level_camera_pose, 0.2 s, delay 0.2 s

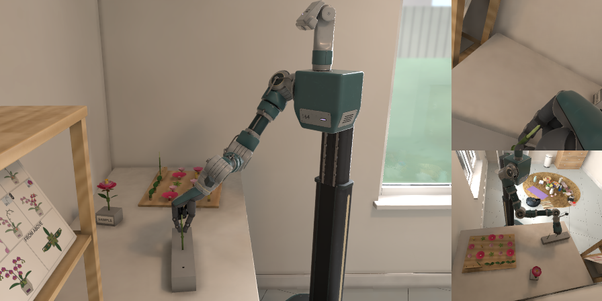R -138 604 1183, -5 98 -20, -100 -4 5, 0, tips 15 40 124, 16 55 125, 7 45 63, -10 42 56, -22 42 51. Base. Camera 727, 0 28 96, 100 0 0
R465651546495598480400496505000t500500500i500500500m500500500r500500500l500500500 B500500500

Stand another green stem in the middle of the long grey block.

R465652546t501505498i501494498m500499500l501500500
